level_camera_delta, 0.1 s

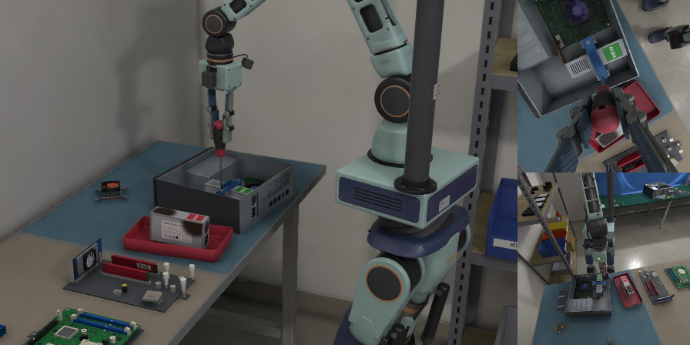R -95 688 1922, -1 100 0, 77 0 -64, 29. Base. Camera 945, 0 38 92, 100 0 0

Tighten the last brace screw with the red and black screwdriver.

R499504501500554500491 B500500500
